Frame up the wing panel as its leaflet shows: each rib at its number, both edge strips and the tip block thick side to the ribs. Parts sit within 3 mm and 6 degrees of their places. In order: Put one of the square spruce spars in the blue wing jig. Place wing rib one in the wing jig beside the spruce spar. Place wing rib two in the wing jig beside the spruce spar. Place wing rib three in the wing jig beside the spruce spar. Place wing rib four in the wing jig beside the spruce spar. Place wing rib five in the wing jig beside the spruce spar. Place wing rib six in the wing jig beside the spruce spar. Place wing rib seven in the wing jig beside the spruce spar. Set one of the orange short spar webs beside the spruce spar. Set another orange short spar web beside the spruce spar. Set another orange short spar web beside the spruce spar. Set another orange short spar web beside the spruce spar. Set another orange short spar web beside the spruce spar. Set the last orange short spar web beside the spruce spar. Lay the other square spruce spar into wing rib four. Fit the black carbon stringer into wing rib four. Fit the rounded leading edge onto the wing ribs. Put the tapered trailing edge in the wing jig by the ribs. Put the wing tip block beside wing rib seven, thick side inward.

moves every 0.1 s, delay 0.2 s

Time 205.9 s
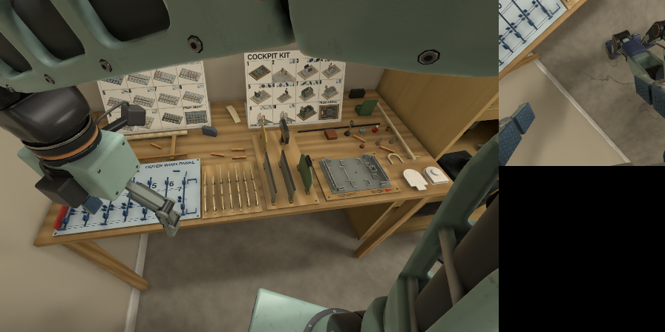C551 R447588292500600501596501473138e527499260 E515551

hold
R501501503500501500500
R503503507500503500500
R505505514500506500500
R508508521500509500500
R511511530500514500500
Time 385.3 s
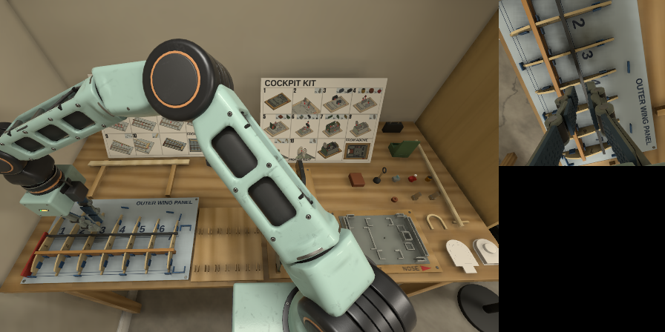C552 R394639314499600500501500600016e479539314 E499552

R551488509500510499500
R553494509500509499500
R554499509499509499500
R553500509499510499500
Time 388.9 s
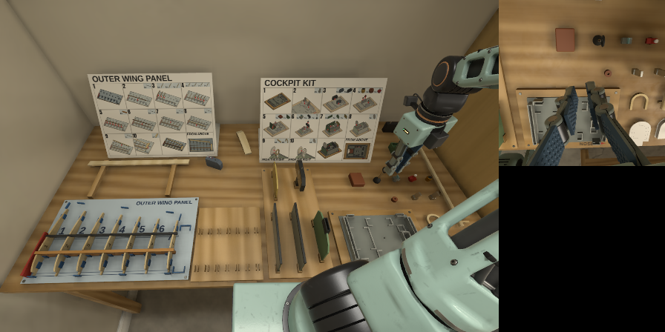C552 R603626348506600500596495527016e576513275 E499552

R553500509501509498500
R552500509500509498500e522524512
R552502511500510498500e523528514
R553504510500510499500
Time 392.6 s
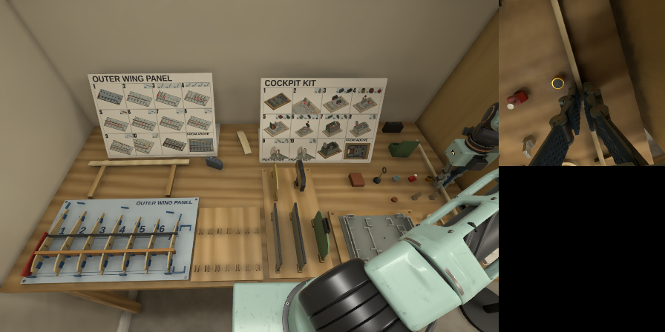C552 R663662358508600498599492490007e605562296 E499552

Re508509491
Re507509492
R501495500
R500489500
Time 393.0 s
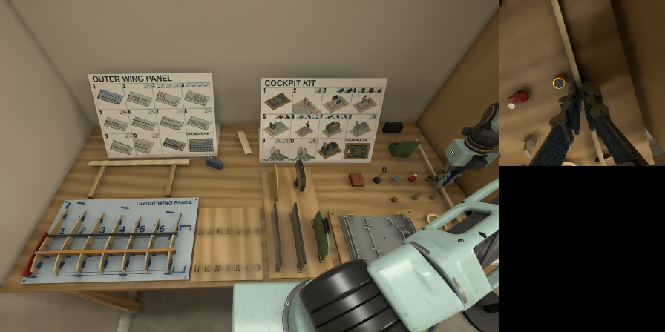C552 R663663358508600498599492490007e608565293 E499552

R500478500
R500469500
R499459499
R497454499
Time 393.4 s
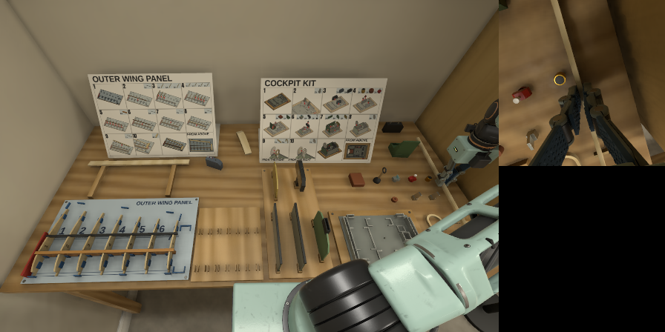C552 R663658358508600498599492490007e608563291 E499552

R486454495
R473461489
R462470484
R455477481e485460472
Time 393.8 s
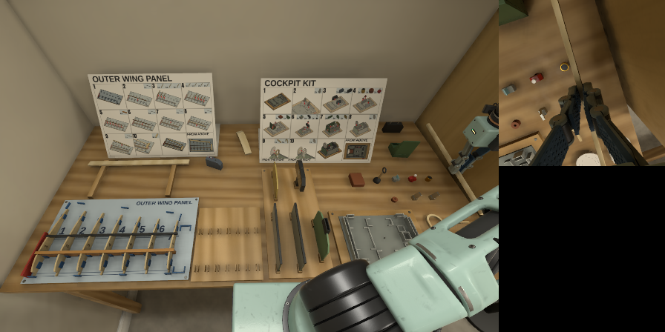C552 R660639357508600498599492490007e605551288 E499552

R451483480
R451487479500500502500
R450490480
R449492480
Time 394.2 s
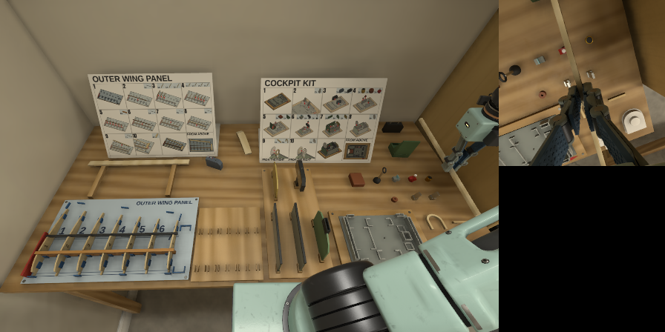C552 R642628349509600499599491490007e598532276 E499552

R449493482499498502500e476475482
R449493483499496502500e476477483
R448494484500494502500e472477485
R447495486500493502500e471479488
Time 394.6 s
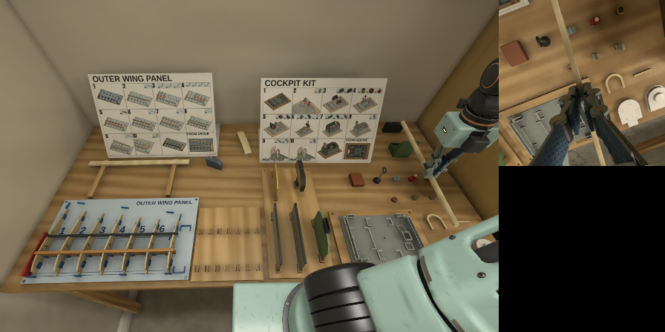C552 R620624341508600499599492492007e586518267 E499552

R446495488500490501500e470481490
R446495491500487501500e470483491
R446496493500484502500e472486493
R446497495499482502500e475489495
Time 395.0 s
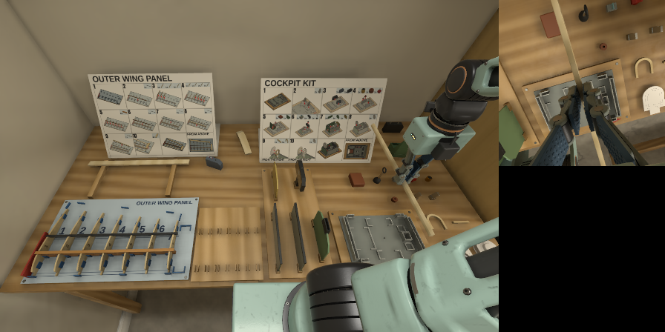C552 R596622335508600500600492503007e572508262 E499552

R445498498499479501500e478491496
R444499501500476501500e483494497
R445499503500475502500e491497498
R445499504500473502500e498499501
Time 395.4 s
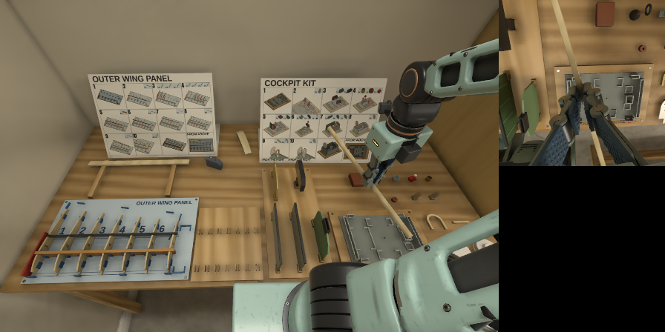C552 R576620333507600501596493526007e559502259 E499552

R444499505500472501500e502500505
R445499505500472501500e504501509
R445499504500472502500e504502512
R445500504500473502500
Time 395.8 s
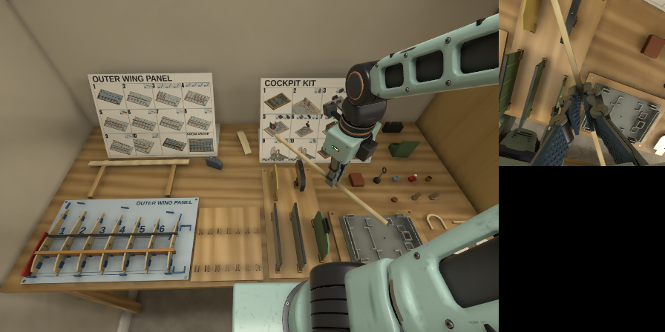C552 R549620334506600503576493564007e555501260 E499552

R445501503500474502500
R444501501500475502500
R445503498500477502500
R446505494500480501500
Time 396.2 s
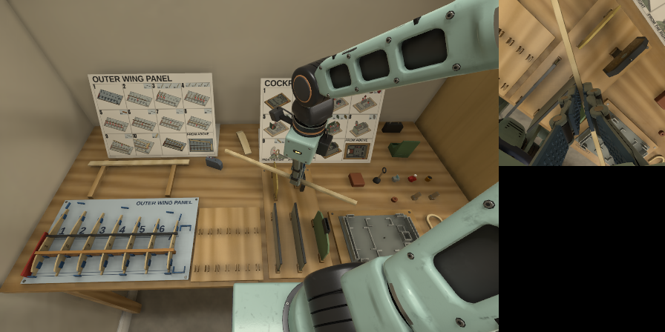C552 R525621335504600505545494589007e554501267 E499552

R446507490501483501500
R448508487501487501500
R450509483500489501500
R450511481499491501500
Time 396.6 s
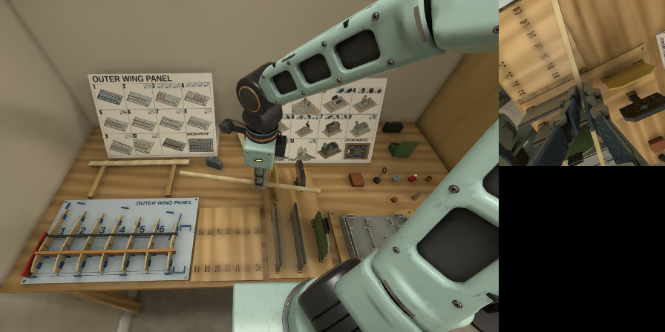C552 R501623333502600506515494599007e548501277 E499552

R452512478500494502500
R453513476500495502500
R455514473500497501500
R455515472e469510524
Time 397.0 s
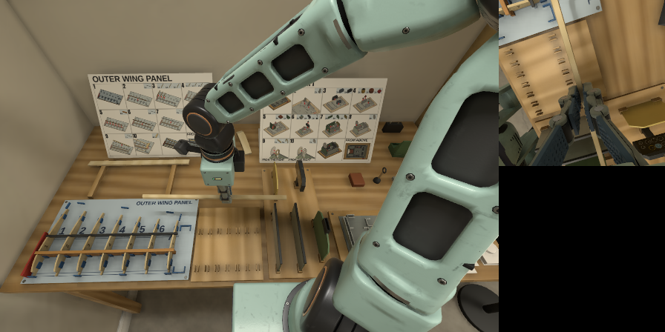C552 R479627324501600506502494600007e538503287 E499552

R456515471e467511522
R457515470e464513518
R456516470
R456516470
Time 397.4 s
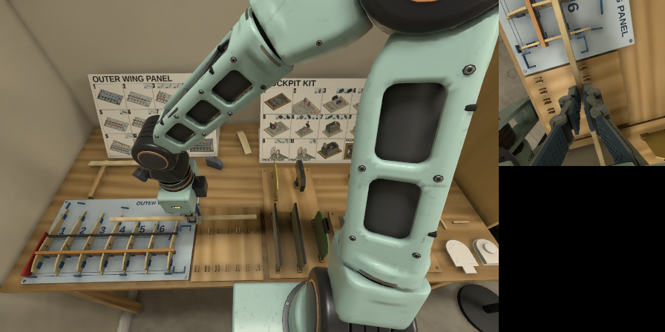C552 R459634313501600506499494600007e524507297 E499552

R457516470
R457517470
R460517473
R467516477
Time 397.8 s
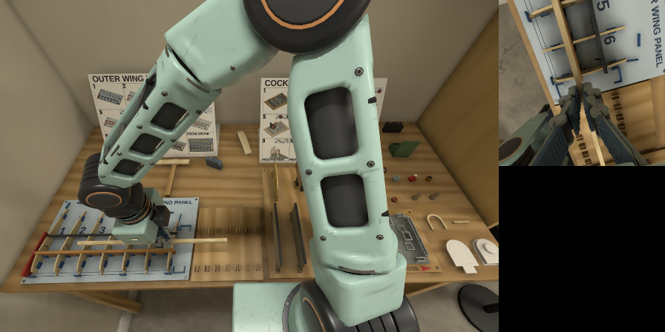C552 R440641300500600506500494600007e506514303 E499552

R478513485
R489510492
R495505497
hold
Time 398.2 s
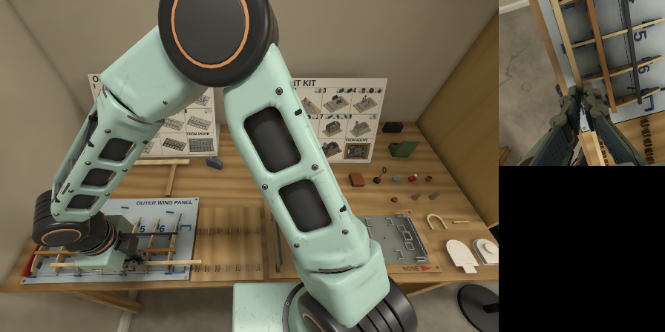C552 R425648290500600506500494600007e490521303 E499552

hold
hold
B500504500
B500512500
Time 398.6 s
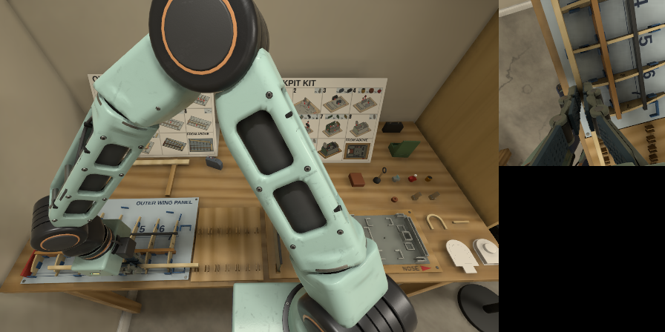C552 R424649289499600506500494600007e488522303 E499552

B500520500
R499501500 B500526500
B500528500
B500528500
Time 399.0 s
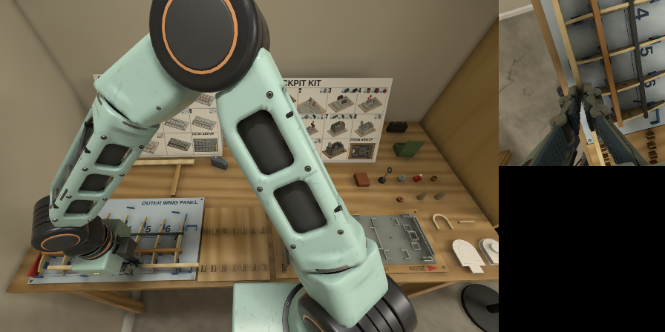C552 R424649289499600506499494600007e490522303 E499552

B499524500
B499517500
B500508500
hold
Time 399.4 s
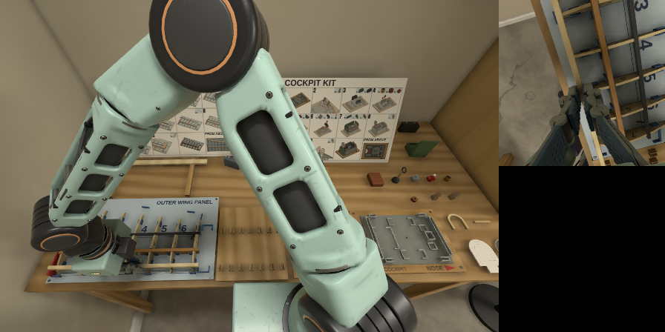C552 R424649289500600506499494600007e490522303 E499552

hold
hold
hold
hold
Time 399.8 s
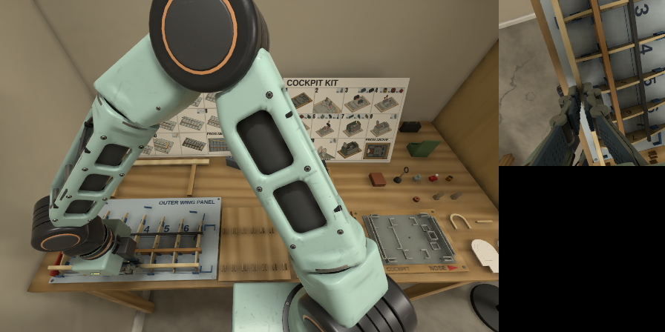C552 R424649289499600506499494600007e488522303 E499552

R500506500
R500512499
R499514499
R499513499
R500508499
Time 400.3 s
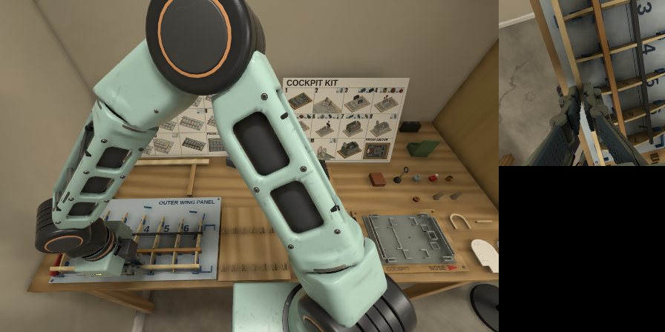C552 R424652289499600505499495600007e487524304 E499552

hold
hold
hold
hold
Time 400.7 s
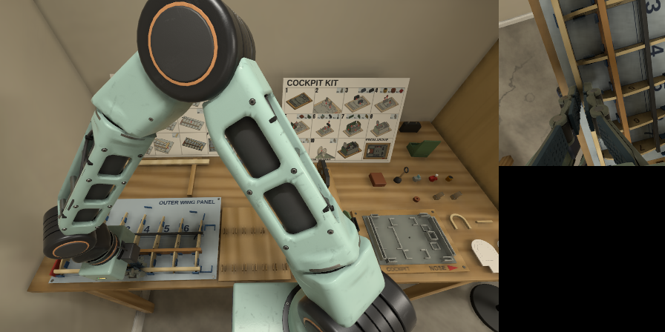C552 R424656288499600506499494600007e485525304 E499552

R499501501499500500500
R497502501498500500500
R496504500497500500500
R497505500
R499505500
